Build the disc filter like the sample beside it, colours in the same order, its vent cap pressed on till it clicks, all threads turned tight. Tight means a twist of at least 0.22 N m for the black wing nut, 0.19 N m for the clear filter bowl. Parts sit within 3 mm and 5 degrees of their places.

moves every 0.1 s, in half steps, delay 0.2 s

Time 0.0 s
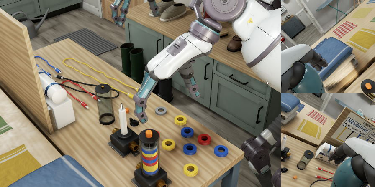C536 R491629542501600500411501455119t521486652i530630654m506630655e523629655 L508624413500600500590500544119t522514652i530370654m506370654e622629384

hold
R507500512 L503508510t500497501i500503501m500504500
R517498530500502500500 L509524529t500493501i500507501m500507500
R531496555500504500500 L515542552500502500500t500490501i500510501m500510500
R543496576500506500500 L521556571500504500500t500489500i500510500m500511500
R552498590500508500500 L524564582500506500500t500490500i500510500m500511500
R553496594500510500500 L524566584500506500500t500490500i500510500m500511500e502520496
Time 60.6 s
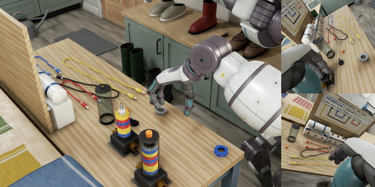C536 R518628590500600500405500470119t521486652i530630654m506630655e556643689 L521672465499600499584500445071t522488653i530396654m506396655e626660381

L595558485e606516474
L591562487
L585568486
L571568488
L548560491
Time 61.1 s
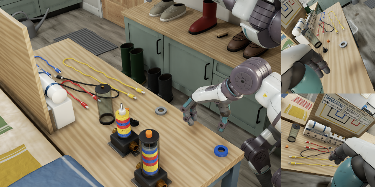C536 R518628590500600500405500470119t521486652i530630654m506630655e555643689 L546687462499600500583500445071t522488653i530396654m506396655e653664374

L525544495
L510522499
L501506502
hold
hold
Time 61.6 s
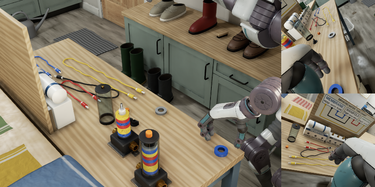C536 R518628590500600500405500470119t521486652i530630654m506630655e555643689 L555698460500600500583500445071t522488653i530396654m506396654e663667374

L499520498t500495500i500503500m500503500
L497538497t500492500i500507500m500506500
L497546497t500489500i500510500m500509500
L497542500t500488500i500511500m500511500
L498530501t500490500i500511500m500511500e507506499
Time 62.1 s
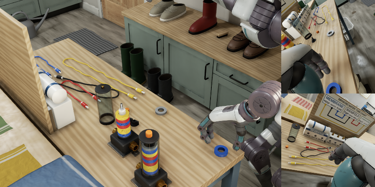C536 R518628590500600500405500470119t521486652i530630654m506630655e555643689 L555704460500600500583500445062t522483653i530401654m506400655e664670374

L500514500t500491500i500511500m500511500e503498500
L500504500t500491500i500510500m500511500
Lt500492500i499500500m500505500
Lt500500499i499500500m500500499
Lt500496499i500503499m500500499
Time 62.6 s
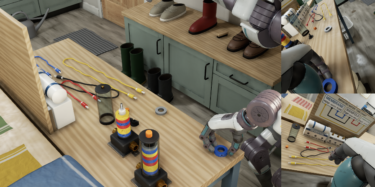C536 R518628590500600500405500470119t521486652i530630654m506630655e555643689 L555709460500600500583500445036t521472654i530415655m506416655e664670374

Lt500493498i500507499m500502499
Lt501491498m500503499
L500500500t501490498i500507499m500504499
L496484501
L486464502
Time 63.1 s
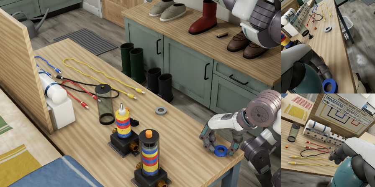C536 R518628590500600500405500470119t521486652i530630654m506630655e555643689 L555709460500600500583500445036t521471653i530415655m506415654e664670374

L458446506t500492499i500506499
L434440511t500494499i500505499m500502500
L419440516e403486509
L415442514e404482513
L415442514e405482517
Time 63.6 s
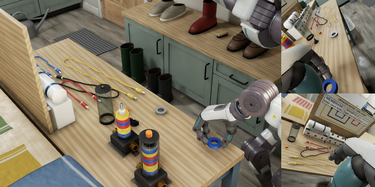C536 R518628590500600500405500470119t521486652i530630654m506630655e555643689 L545697462500600500583500445036t521471653i530415655m505416655e648668376

L415444514e406482522
L414444515t501492499m500503499e408478525
L414444515i499506499
L414444515t501491499
L414446515t500490498
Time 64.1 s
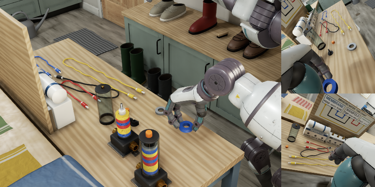C536 R518628590500600501405500470119t521486652i530630654m506630655e555643689 L521682465501600500583500445035t521471653i530415655m505416655e623662382

L414444515
L414444515i500507498m501503499e424464540
L414446515e427464543
L415446514e431462545
L415448514e433464548
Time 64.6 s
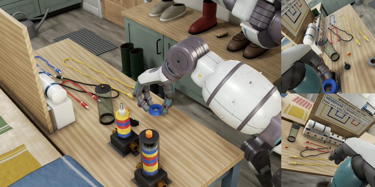C536 R518628590500600501405500470119t521486652i530630654m506630655e555643689 L498667469501600500583499445035t521471653i530415655m506416655e601654393

L419450513e437464550
L434462511e449472542
L451474507e466480531
L474490501
L492494499t501492499i500505499
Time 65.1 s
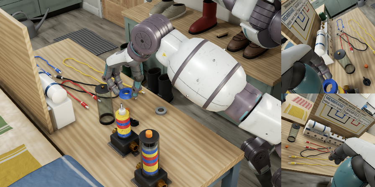C536 R518628590500600500405500470119t521486652i530630654m506630655e555643689 L478655473501600500583499445035t521471653i530416655m506416655e586646405

Lt501493499m500502499
Li500504499
L502504499
L502522499
L503544497
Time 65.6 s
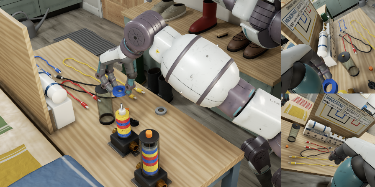C536 R518628590500600500405500470119t521486652i530630654m506630655e555643689 L476654473500600500583500445036t521472653i530415655m506416654e585646405

L502562496
L500566497
L500556500e512528490
L501538502
L500530500
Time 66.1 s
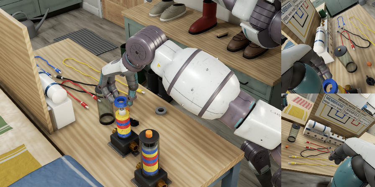C536 R518628590500600500405500470119t521486652i530630654m506630655e555643689 L476667472500600500583500445036t521472653i530415655m506416654e588654403

L500530500
L500520500
hold
L500502500
Lt501491499i500506499
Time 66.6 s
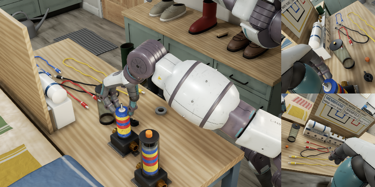C536 R518628590500600500405500470119t521486652i530630654m506630655e555643689 L476674473500600500583500445036t521472653i530415654m506416654e589657402

Lt501493499i500504499
L500500500t500498500i500501500m500501500
L500498500t500501500i500499500m500499500
Lt500501500
L498498501t500501500i500499500m500499500
L500494500t500501500i500499500m500499500
L500486500t500503500i500497500m500497500
L500472500t500506500i500493500m500492500
